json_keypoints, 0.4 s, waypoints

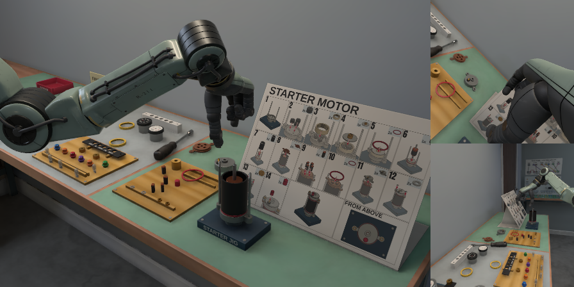R 688 201 193, 4 10 -99, 32 94 11, 44, tips 20 12 147, 20 98 145, 8 53 90, -13 49 80. Base. Camera 764 -689 580, -10 90 -42, 99 11 -1
{"arm": {"points": [682.4, 188.4, 312.8, 677.4, 170.4, 190.0, 697.9, 230.8, 197.0], "thumb": [19.7, 12.0, 147.0], "index": [20.0, 98.0, 145.3], "middle": [7.5, 52.6, 89.9], "ring": [-13.3, 48.7, 79.5]}, "base": [0.0, 0.0, 0.000]}

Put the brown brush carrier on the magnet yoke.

{"arm": {"points": [660.8, 264.1, 308.1, 653.1, 252.8, 186.3, 682.3, 293.3, 191.0], "thumb": [22.1, 23.9, 128.4], "index": [21.2, 91.6, 134.3], "middle": [7.5, 52.6, 89.8], "ring": [-13.3, 48.9, 79.0]}, "base": [0.1, 0.0, -0.001]}
